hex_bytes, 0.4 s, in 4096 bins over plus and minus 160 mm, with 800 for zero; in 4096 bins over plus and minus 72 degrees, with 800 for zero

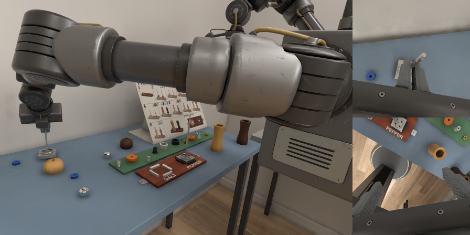R 191 66 770, 0 100 0, -2 0 100, 110. L -433 287 710, -29 77 57, 89 0 45, 5. Camera 392, 2 28 96, 100 -9 0

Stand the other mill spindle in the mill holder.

8008008008008008000008249C45217257FD909FFF
